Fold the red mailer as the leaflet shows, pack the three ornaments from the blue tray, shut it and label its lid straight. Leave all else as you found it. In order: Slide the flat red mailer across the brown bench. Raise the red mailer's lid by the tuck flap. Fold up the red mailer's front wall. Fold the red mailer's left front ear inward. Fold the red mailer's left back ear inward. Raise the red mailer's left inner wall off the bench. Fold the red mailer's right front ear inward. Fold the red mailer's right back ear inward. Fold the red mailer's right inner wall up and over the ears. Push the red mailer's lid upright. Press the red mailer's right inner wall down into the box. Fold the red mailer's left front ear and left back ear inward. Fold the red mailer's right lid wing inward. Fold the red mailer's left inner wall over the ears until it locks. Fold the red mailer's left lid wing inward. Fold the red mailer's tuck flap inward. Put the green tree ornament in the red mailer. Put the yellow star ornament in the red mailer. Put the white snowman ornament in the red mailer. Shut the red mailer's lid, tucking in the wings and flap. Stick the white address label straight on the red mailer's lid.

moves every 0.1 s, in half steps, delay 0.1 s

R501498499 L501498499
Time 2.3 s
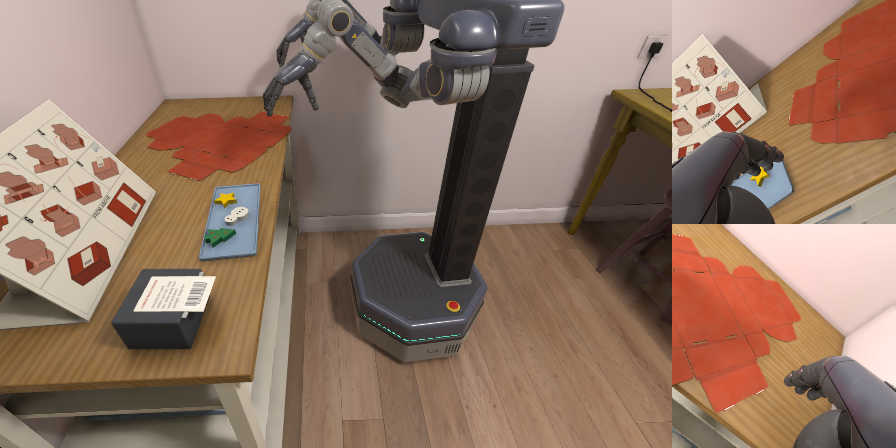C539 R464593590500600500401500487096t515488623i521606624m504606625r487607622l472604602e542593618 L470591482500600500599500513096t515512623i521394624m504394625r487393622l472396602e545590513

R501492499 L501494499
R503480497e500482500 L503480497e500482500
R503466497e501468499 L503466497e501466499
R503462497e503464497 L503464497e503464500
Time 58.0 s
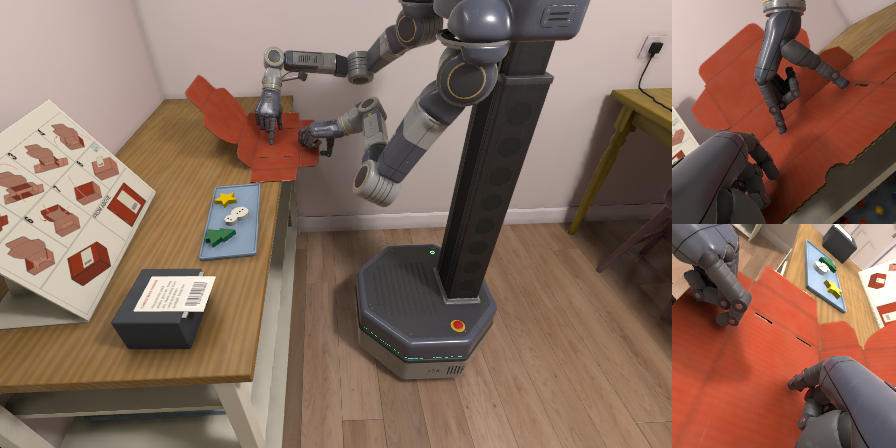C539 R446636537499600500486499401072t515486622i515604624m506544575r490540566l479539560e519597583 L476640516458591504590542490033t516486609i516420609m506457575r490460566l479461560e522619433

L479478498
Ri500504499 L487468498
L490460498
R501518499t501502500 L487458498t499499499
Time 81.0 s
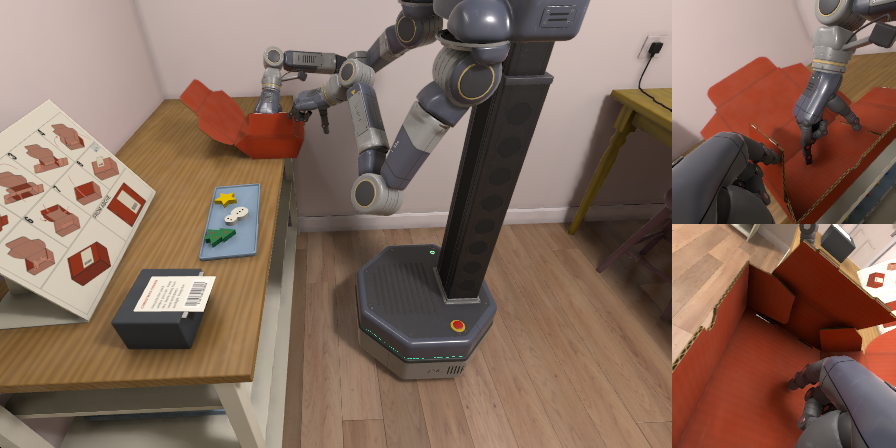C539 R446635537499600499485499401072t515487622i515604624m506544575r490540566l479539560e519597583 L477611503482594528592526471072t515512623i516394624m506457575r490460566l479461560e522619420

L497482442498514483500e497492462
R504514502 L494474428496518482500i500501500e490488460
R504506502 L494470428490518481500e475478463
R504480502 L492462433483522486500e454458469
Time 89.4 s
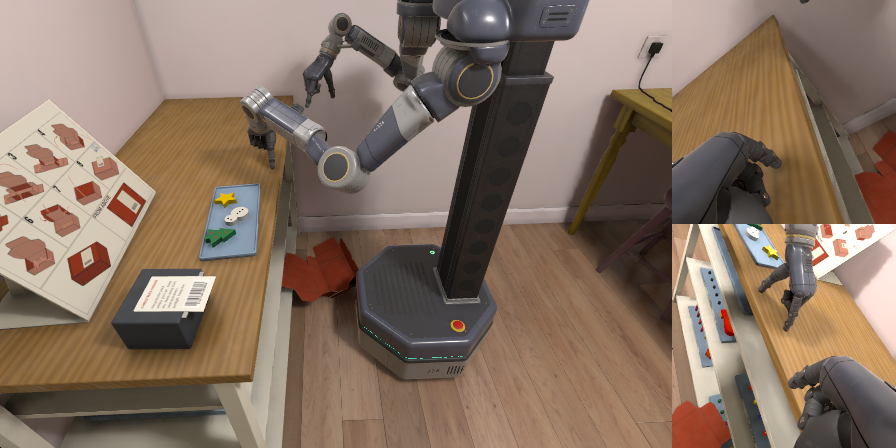C539 R484615560500600500429500430072t515488623i515606624m506544575r490540566l479539560e563606588 L447636500499600501524501403069t515512623i515399625m506457575r490460566l479461560e503603421

hold
Lt500496501
Lt500496501
hold
Li501509502
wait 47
Li502510502
hold
hold
Li501509502
R501500499 L503518494
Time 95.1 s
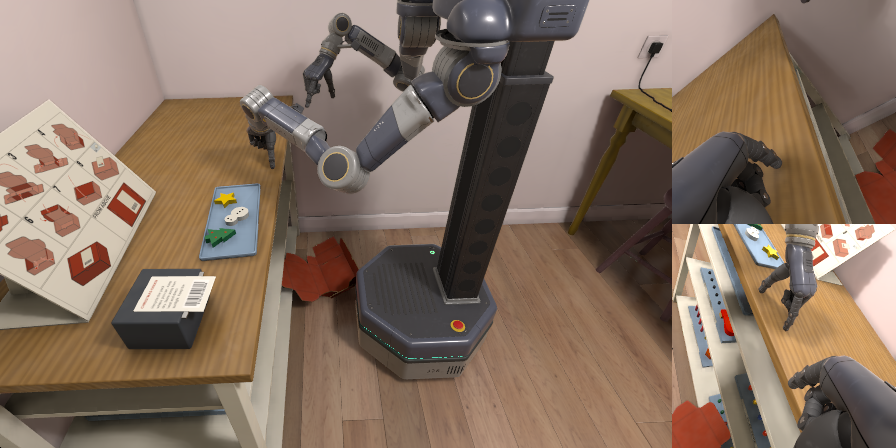C539 R484615560500600500429500430072t515488623i515606624m506544575r490540566l479539560e563606588 L447636500499600501524501403068t516510623i516400625m506457575r490460566l479461560e503603421

R501506499e503506500 L503522494e504510499
R500512497e501514501 L504530496e504518499
R500518497e500520500 L503540494i500509502e504528499
R499526499e501526501 L504554493e507536499
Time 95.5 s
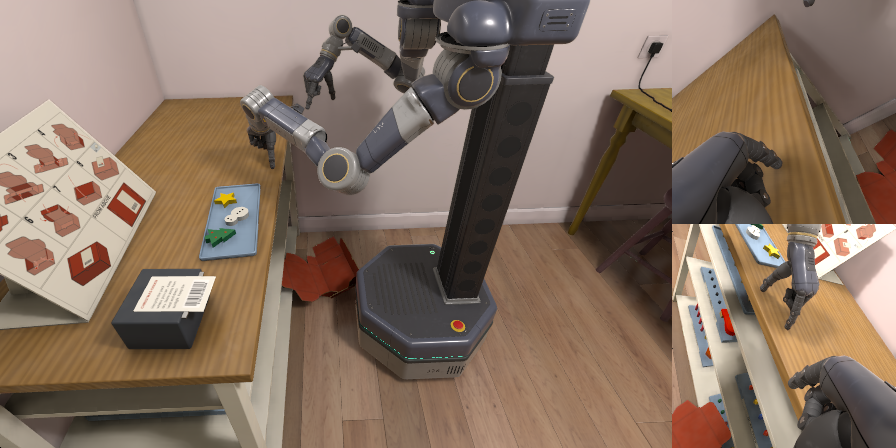C539 R484617560500600500428500430072t515488623i515606624m506544575r490540566l479539560e563608588 L447636501499600501524502403068t516511622i516401625m506457575r490460566l479461560e503605421

R497534500500500500500e501534501 L504570493e510546499
R496538501e500540500 L503588492e513556499
R494500500e497500506 L494504500500500500500t500489503i500513503e497504500
Re497480506 Lt500487504i500513503e504490499
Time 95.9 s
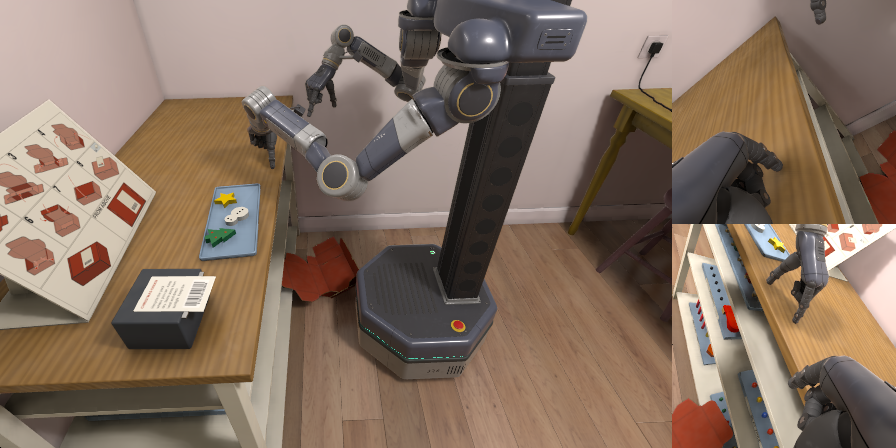C539 R485622560500600500428500430072t515488623i515606624m506544575r490540566l479539560e564613589 L447635501498600500524501403064t515509623i515404626m506457575r490460566l479461560e501608421

L493510501i501510502
Lt500498501i500496499
Li500492498
Li500490497
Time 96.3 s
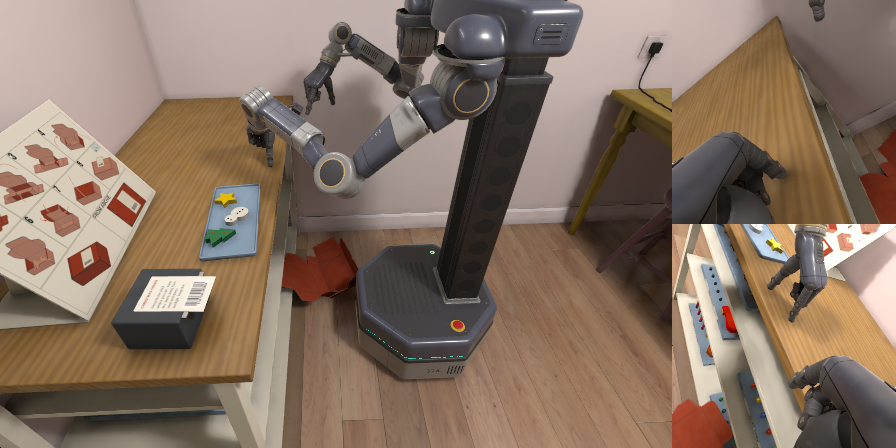C539 R484621560500600500428500430072t515488623i515606624m506544575r490540566l479539560e564612589 L446635502498600502524502403056t514504625i515411628m506457575r490460566l479461560e501607421

Lt501501500i500490498m500500499
Lt501492502i500499500m500500497r500500497l500500498
Lt501483502i500512501l501500497
Lt501481503i500516502m500500497r500500497
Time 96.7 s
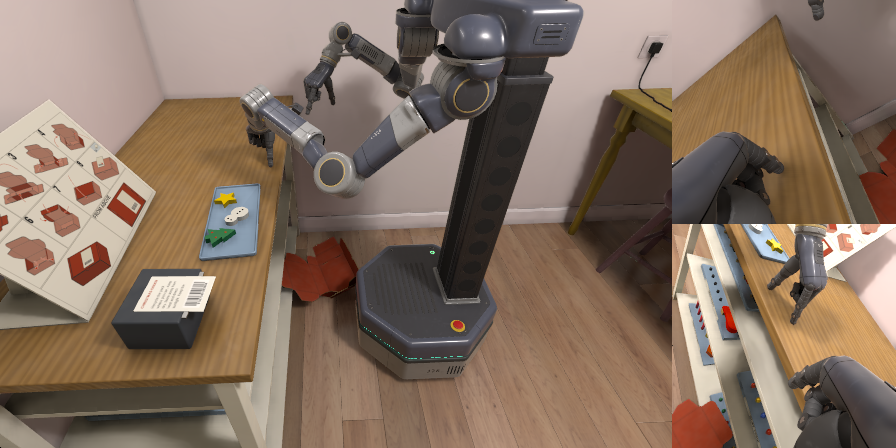C539 R484621560500600500428500430072t515488623i515606624m506544575r490540566l479539560e564612589 L446635501498600501524502403056t514503626i515408627m506456572r490460564l479461558e501607421

Li501514501m500500497r500500497l501499497
L501512499501500499500i501509501m500500497r500500497
L501512499t501488501m500500497r500500497l500500498
Lt501490501i501504500m500500497r500500497l500500498
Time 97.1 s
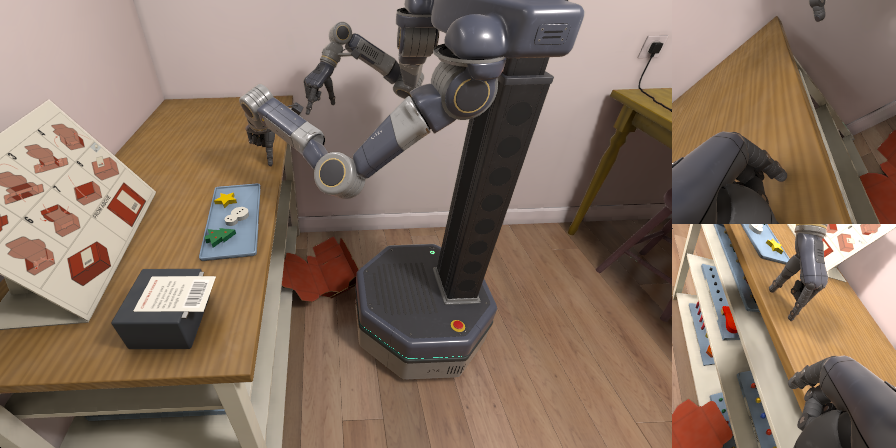C539 R484621560500600500428500430072t515488623i515606624m506544575r490540566l479539560e564612589 L446635501498600502524502403046t514497627i515416629m506456568r490460561l479460555e501607421

Lt501488501i501505500m500500497l500499498
Li500505500m500500497r500499497l500499498
Lt501490501i500503500m500500497l500499498
Lt501492501i500501500m500499498
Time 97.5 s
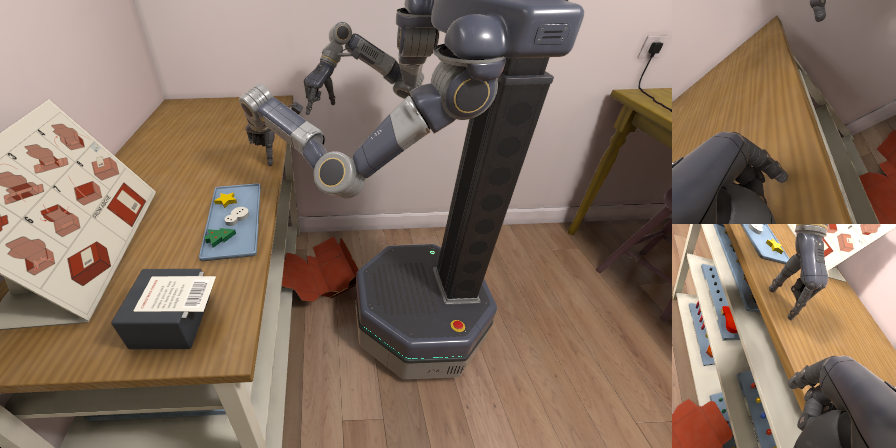C539 R484621560500600500428500430072t515488623i515606624m506544575r490540566l479539560e564612589 L446635501498600502524502403045t514497627i515417628m507456564r490459557l478459552e501606421

Lt501494501i501500500m500499498r500499499l500499499
Lt501495501i500498500m500499499
Lr500498499
Lt501496500
hold
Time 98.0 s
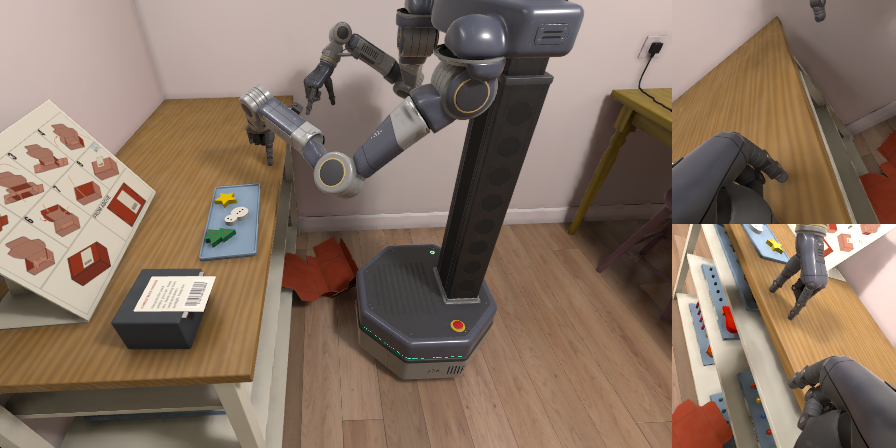C539 R484621560500600500428500430072t515488623i515606624m506544575r490540566l479539560e564612589 L446635501498600502524502403046t514496627i515416628m506455563r490458556l478458551e501607421

Lr499499500
hold
Lt501496501i500497500
Lt501498501i500496500
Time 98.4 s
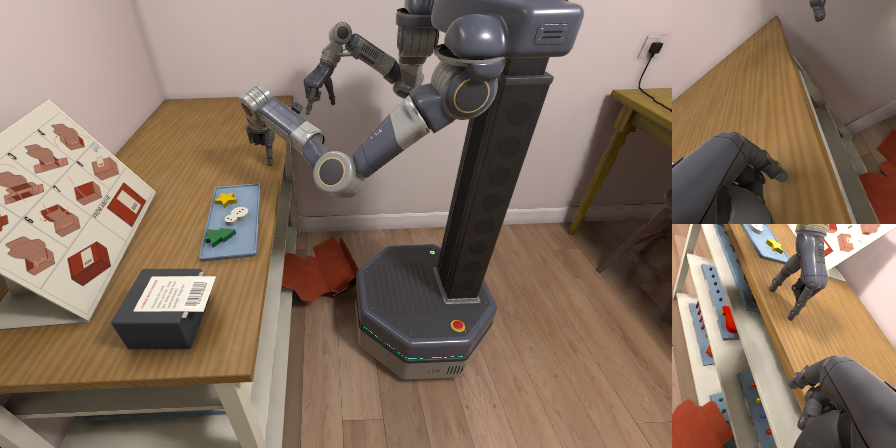C539 R484621560500600500428500430072t515488623i515606624m506544575r490540566l479539560e564612589 L446635501498600501524502403047t514497626i515415628m506455563r490457556l478458551e501606421

hold
Lt501493501i500504500
Lt501488501i501508500
Lt501487501i501508500
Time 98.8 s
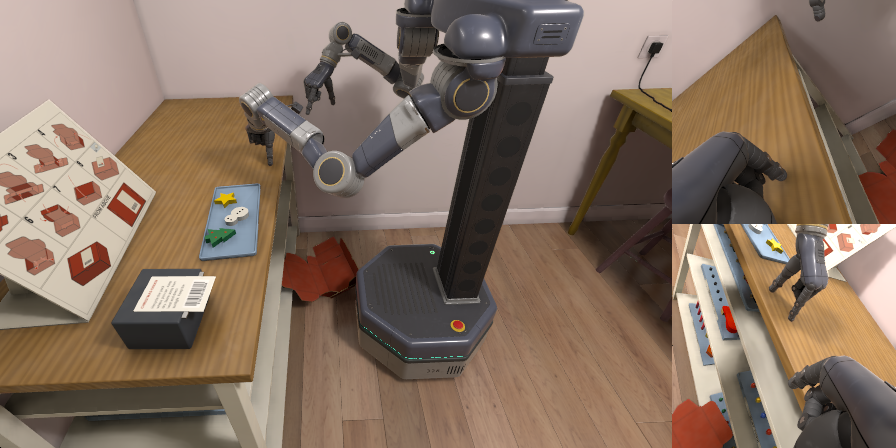C539 R484621560500600500428500430072t515488623i515606624m506544575r490540566l479539560e564612589 L446635501498600501524501403045t514497627i515418629m507455563r490457556l478458551e501606421

hold
hold
hold
Lt501489501
Li500498500
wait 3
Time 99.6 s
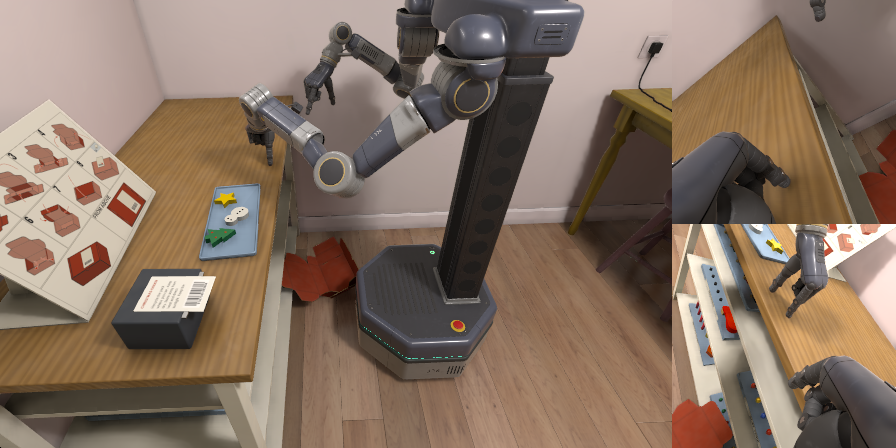C539 R484621560500600500428500430072t515488623i515606624m506544575r490540566l479539560e564612589 L446635501498600501524502403042t515495627i516423629m507455563r490457556l478458551e501606421

hold
L503492497t501484499i500503499
L504470493
L509450480t501491499
L516444462t500501499i500495499
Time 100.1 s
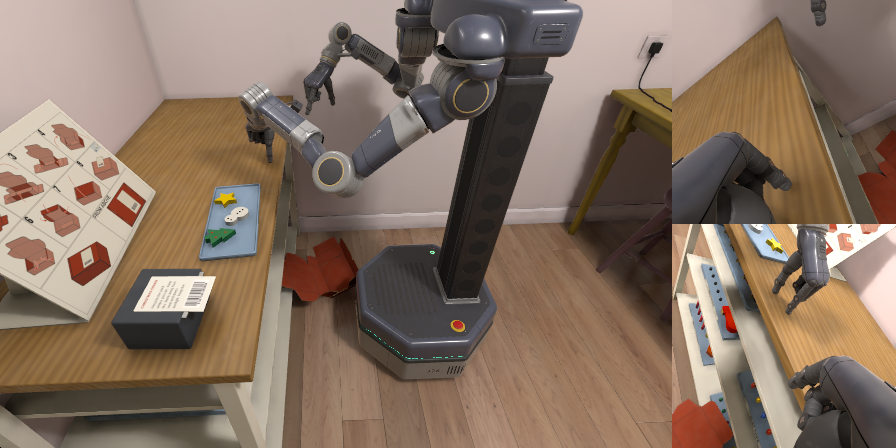C539 R484621560500600500428500430072t515488623i515606624m506544575r490540566l479539560e564612589 L446631500499600501524502403023t516480626i516429629m507455563r490457556l478458551e500605420

L524450435t499525498i499477498m500501508r500502507l501502506
L518472449
L506492480i499480497
R500500500 L501500499i499486497m500500505r500500502
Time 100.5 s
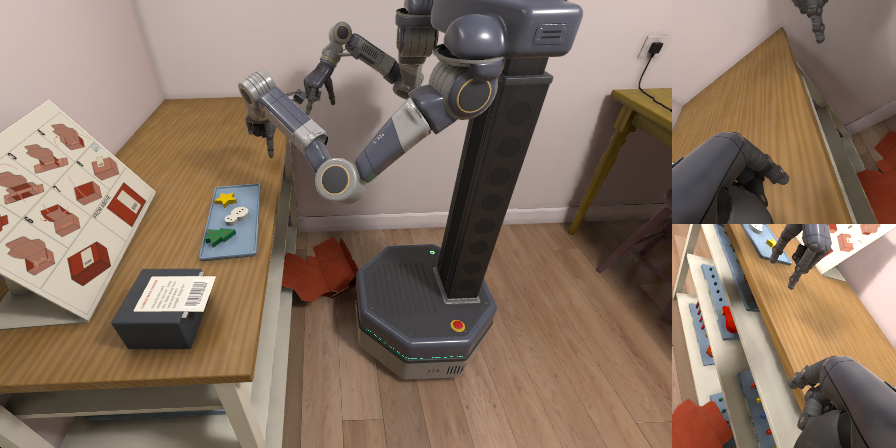C539 R484621560500600500428500430072t515488623i515606624m506544575r490540566l479539560e564612589 L450623491498600502524503403052t515501625i515413628m507456570r490459562l479460556e502606414

L503500500500500500500r500500502l500500502
Li500492498
R503498497 Lr500500502
R503486497 L514488462499500499500r500501501l501500501
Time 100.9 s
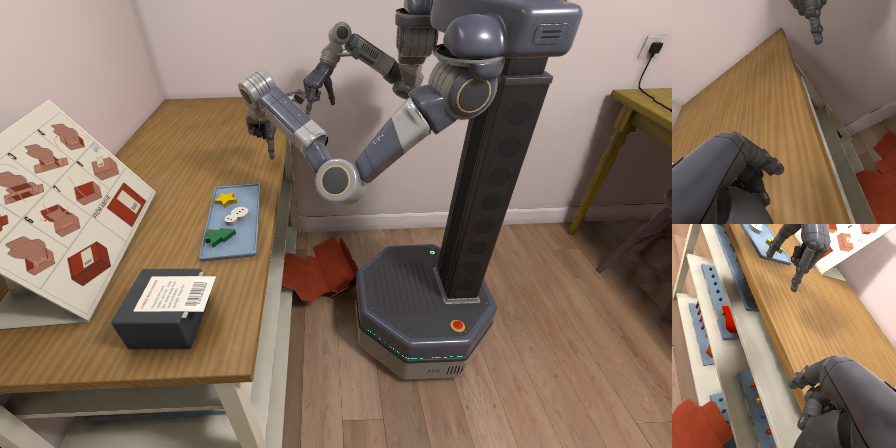C539 R484621560500600500428500430072t515488623i515606624m506544575r490540566l479539560e564612589 L450623491498600502524503403059t515505624i515406627m507456574r490459564l478460559e502606414

R501464501 L536468399497500497500r500501501
R500462500 L548456368497500497500
R502480496 L546456378
L539458393e527498444
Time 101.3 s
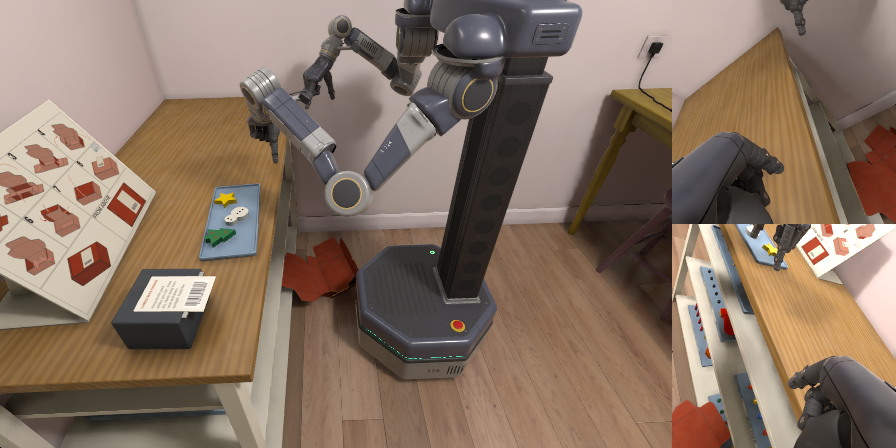C539 R484615560500600500428500430072t515488623i515606624m506544575r490540566l479539560e561609592 L458616470499600501525501403059t515505624i515406627m507456574r490460566l479461559e510610402

R501500501 L535460400
L530464410e522488451
L524470430e520476445
L515480455e514474454
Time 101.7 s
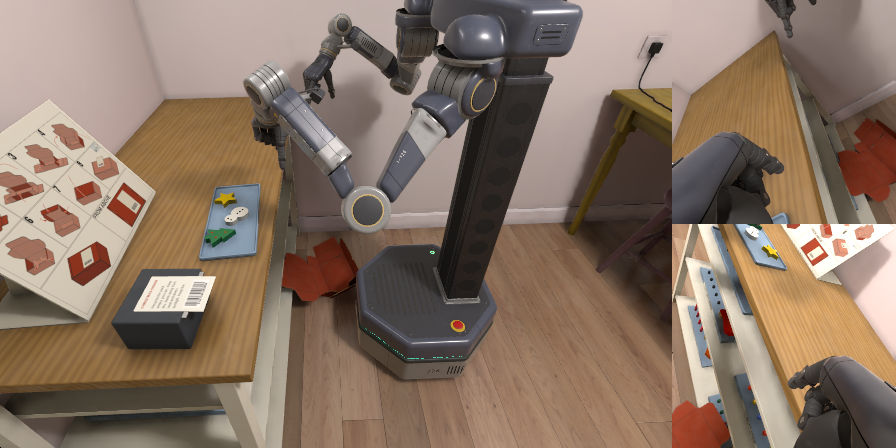C539 R484615560500600500428500430072t515488623i515606624m506544575r490540566l479539560e561609592 L465608449499600501524501403059t515505624i515406627m507456574r490460566l479461559e515607390

L509492480
hold
hold
L500500500
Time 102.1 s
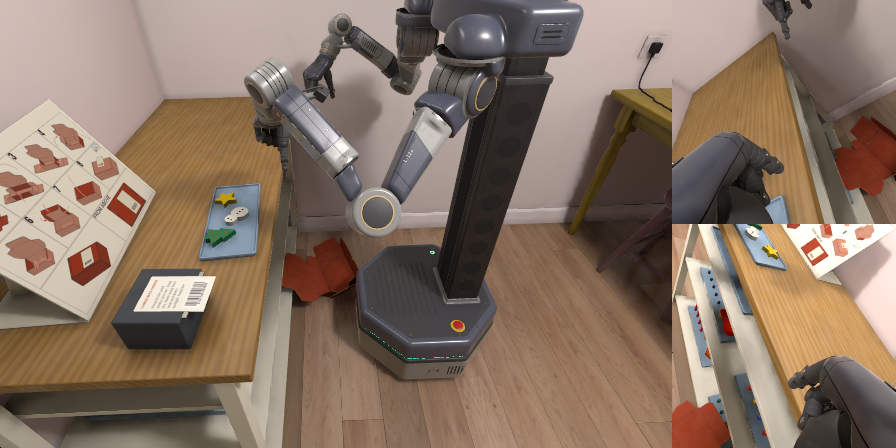C539 R484615560500600500428500430072t515488623i515606624m506544575r490540566l479539560e561609592 L466606445500600500524500403059t515505624i515406627m507456574r490460566l479461559e516606387

hold
hold
R504498502 L503498497
hold
hold
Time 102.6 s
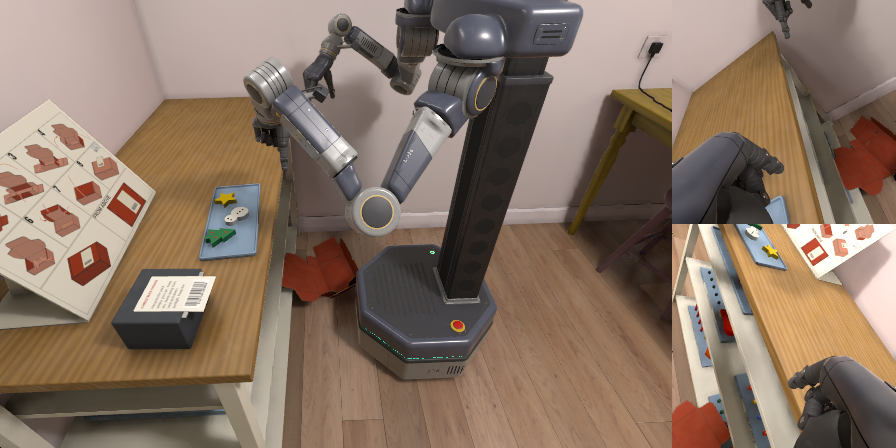C539 R484615560500600500428500430072t515488623i515606624m506544575r490540566l479539560e562609592 L466606445500600500524500403059t515505624i515406627m507456574r490460566l479461559e516606387

R501500499
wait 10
B495500500
B484500500
B471500500
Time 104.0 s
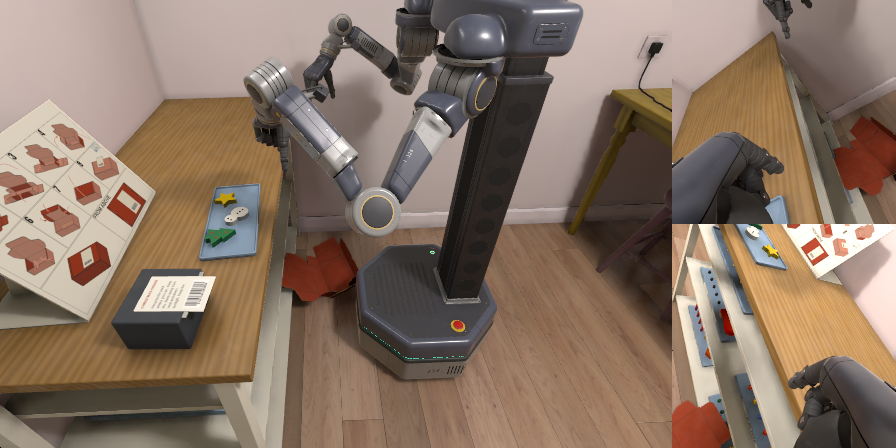C539 R485616560500600500428500430072t515488623i515606624m506544575r490540566l479539560e565609592 L467607445501600500524500403059t515505624i515406627m507456574r490460566l479461559e519606387

B460500500
B450500500
R503498500 B443500501
L500500500 B440500501
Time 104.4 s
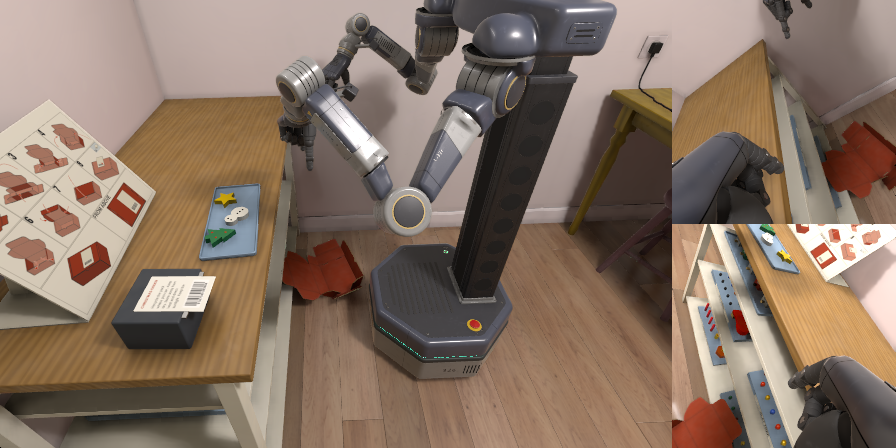C539 R505615561500600500428500430072t515488623i515606624m506544575r490540566l479539560e586609592 L487606446500600500524500403059t515505624i515406627m507456574r490460566l479461559e541606388

B439500500
B440500500
B445500501
B452500501
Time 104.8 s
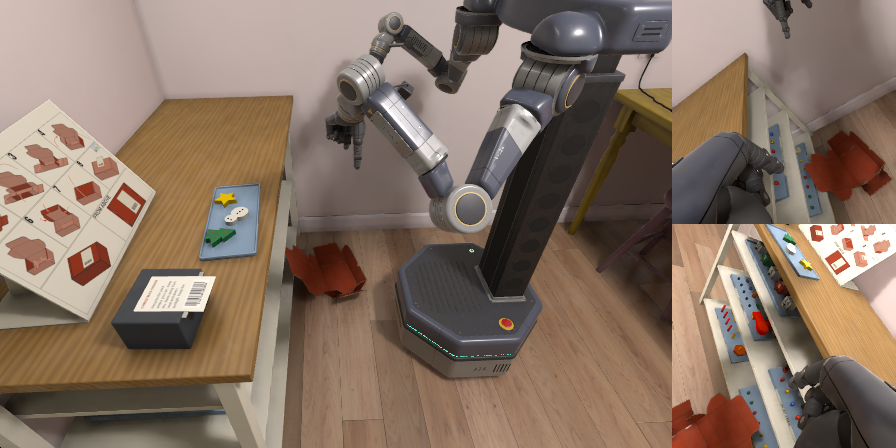C539 R532615562500600500429500430072t515488623i515606624m506544575r490540566l479539560e612609593 L514606447500600500524500403059t515505624i515406627m507456574r490460566l479461559e567606389

B461500500
B472500500
B485500500
hold
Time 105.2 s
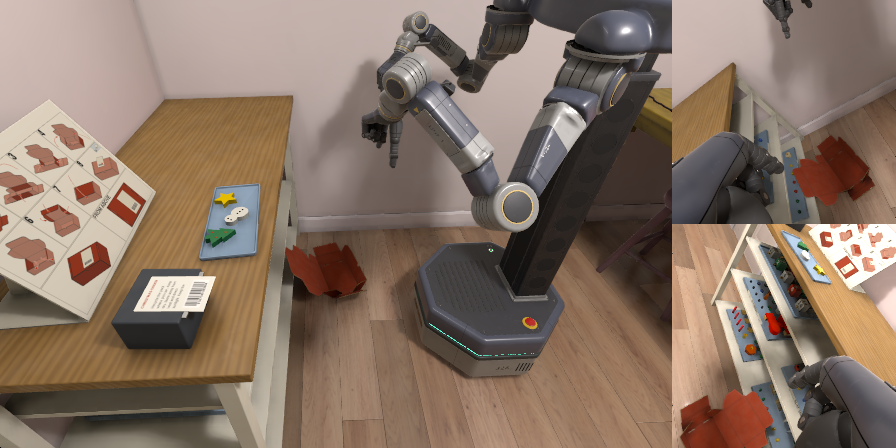C539 R548615563500600500429500430072t515488623i515606624m506544575r490540566l479539560e625609594 L530606448500600500525500403059t515505624i515406627m507456574r490460566l479461559e580606389

hold
hold
hold
hold
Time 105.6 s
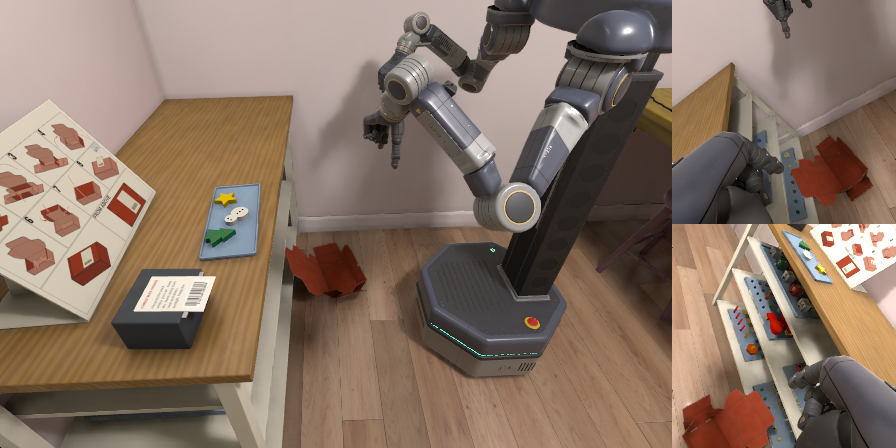C539 R547615562500600500429500430072t515488623i515606624m506544575r490540566l479539560e625609594 L529607447500600500525500403059t515505624i515406627m507456574r490460566l479461559e580606389

hold
hold
hold
hold
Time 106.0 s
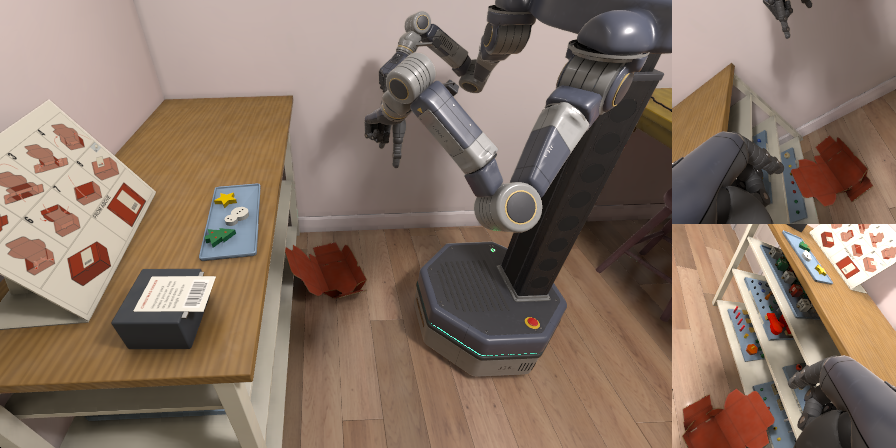C539 R547615563500600500429500430072t515488623i515606624m506544575r490540566l479539560e625609594 L530606448500600500525500403059t515505624i515406627m507456574r490460566l479461559e580606389

hold
hold
R503502500 L503502500
R501508499e499508501 L501508499e500508500
R501514499e499516501 L501514499e499516499
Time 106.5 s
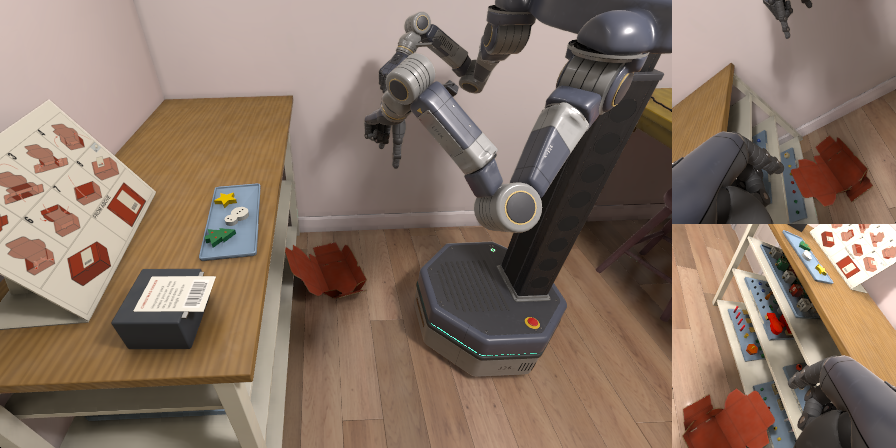C539 R548616563500600500429500430072t515488623i515606624m506544575r490540566l479539560e625609594 L530607448500600500525500403059t515505624i515406627m507456574r490460566l479461559e580606389

R501520499e499522501 L501520499e497522500
R501526499e499528501 L501526499e499528501
R503532500e499534501 L503534500e500536500
R503538500e500540500 L503540500e500540500
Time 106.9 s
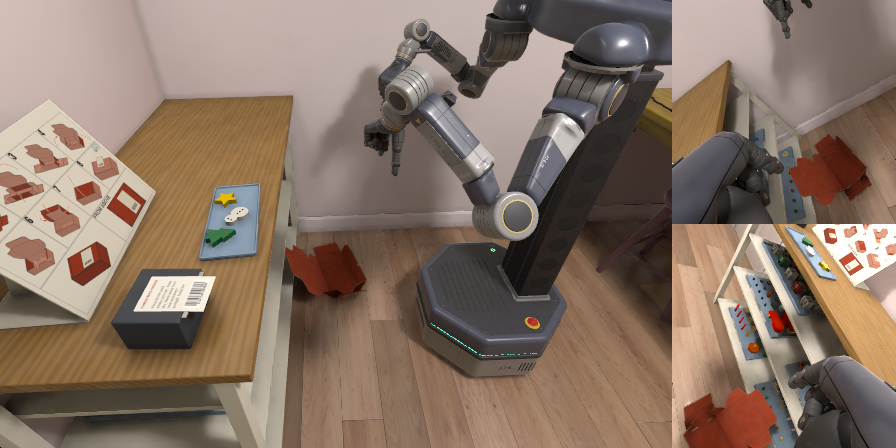C539 R548622563500600500429500430072t515488623i515606624m506544575r490540566l479539560e625616594 L530613448500600500525500403059t515505624i515406627m507456574r490460566l479461559e580613389

R501544499e500544497 L501544499e501542501
R501550499e503546494 L501548499e504546502
R501546499e502544496 L501546499e503544500
R501540499e499542499 L503542500e500542500
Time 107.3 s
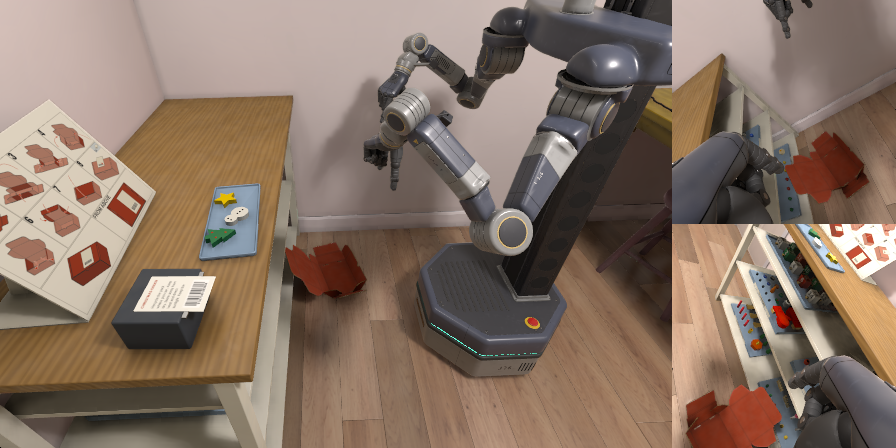C539 R548633562500600500429500430072t515488623i515606624m506544575r490540566l479539560e626626593 L530624447500600500525500403059t515505624i515406627m507456574r490460566l479461559e581623390

R501536499e499540501 L503538500e499540501
R503536500e499538501 L501536499e499538501
R501538501e499538501 L501536499e500538500
R500540500e500540500 L501538499e500540500
